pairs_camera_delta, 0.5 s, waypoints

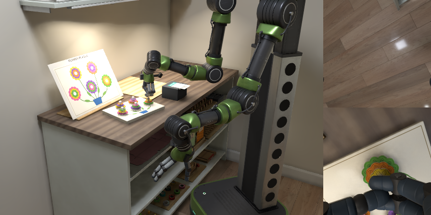R -76 -63 1896, -1 92 38, 47 34 -82, 0, tips 0 3 123, 12 0 130, -12 1 129. L 40 276 1347, -35 87 35, 86 14 50, 126, tips 0 75 145, 12 -74 147, -12 -74 147. Base. Camera 1538, 1 -92 -39

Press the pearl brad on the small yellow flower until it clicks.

R: position x=-3 y=-16 z=-7 grip=+47 thumb thumb_x=+0 thumb_y=-37 thumb_z=+5 index index_x=+0 index_y=+32 index_z=+1 middle middle_x=+0 middle_y=+33 middle_z=+1 | L: position x=+0 y=+0 z=+0 | base forward=+0 left=+0 turn_left=+0.0
